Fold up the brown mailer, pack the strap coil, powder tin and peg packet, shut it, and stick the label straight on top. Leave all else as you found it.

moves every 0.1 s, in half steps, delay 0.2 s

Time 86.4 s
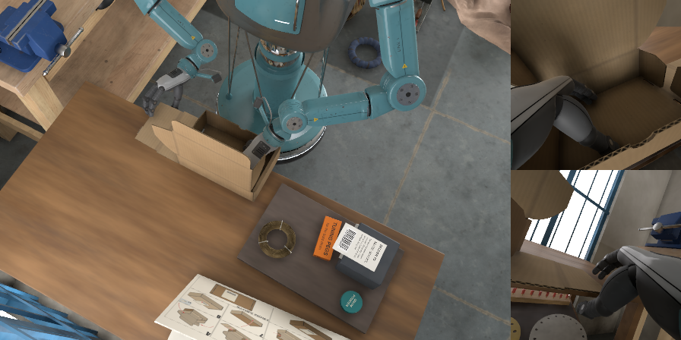C567 R443811428468566432432434468060t515510624i521584625m504584625e428756505 L500807387460590515546505589088t515505625i521402626m504402625e602753414

R500498498
R498484498500498498500
R496466500500496494500 Lt495498500
R494452500498496492500
R496446498499494490500e463470510
R500444494499490488500e459464510 Lt495498499
R505442488499486486500e461462512
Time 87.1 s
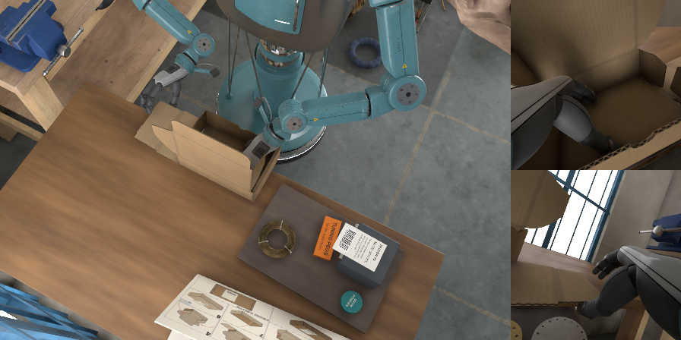C567 R443803428473567431430437467060t515509624i521584625m504584625e421751507 L500807387460590515546505589088t515505625i521402626m504402625e602753414

R513440483501482482500e463460510
R521442477501478480500e466460506
R530446474503476482500e472464500 Lt495498500
R536452470505476484500e479470491 Lm499503501
R540460466507478486500
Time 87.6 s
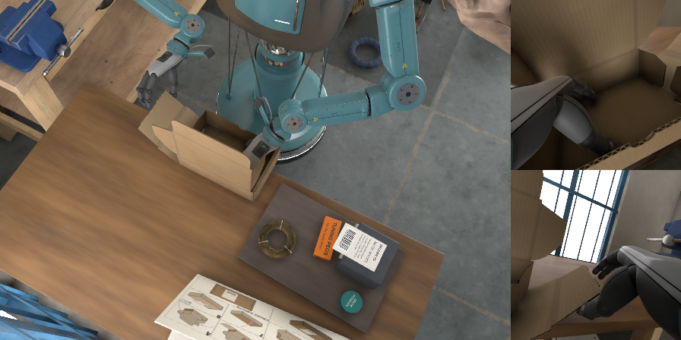C567 R447788424495570429427448455061t515509624i521584625m504584625e412741509 L500807387460590515546505589088t515505624i521402626m504401625e602753414

R544468463509478490500 Lt495498501
R548472461510480493500t501501500
R550478461512482493500t502502500e503490454
R552486461514482493500e505490448
R548496461515484491500e509494450
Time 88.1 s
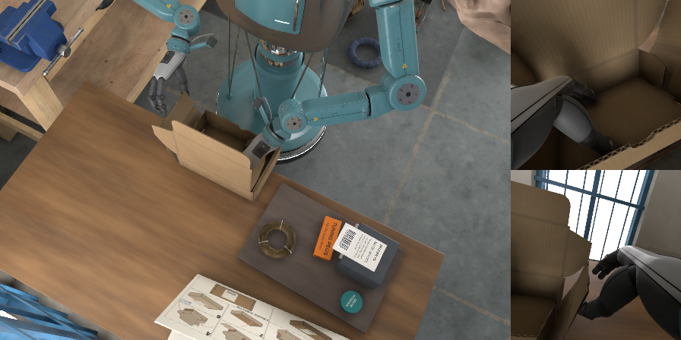C567 R460779415515575436434460437060t514509624i521584625m504584625e411737501 L500807387460590515546506589088t515505625i521402626m504402625e602753414

R542510464515486489500e510496461
R536522470513486489500t502500500e510498469
R525532477511488489500 Lm500502501
R515540483509492490500
R505540490504496492500t503499500
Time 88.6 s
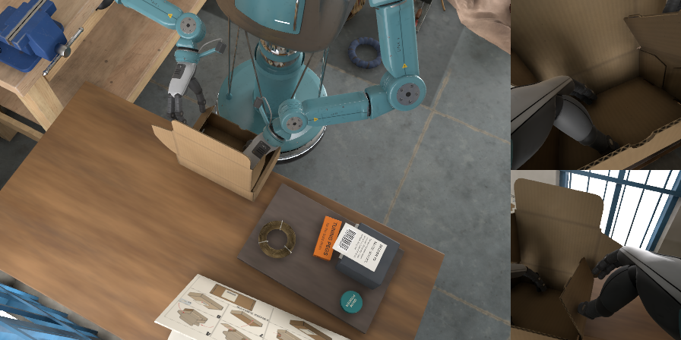C567 R472780407531581449441474423059t514511624i521584625m504584625e413736491 L500807387460590515546506589088t515504625i521402626m504402625e602753414

R498536496 Lt495499499
R496524498500500498500t500499500 L504516502
Rt498499500 Lm499502500
Rt497499500
Rt496499500
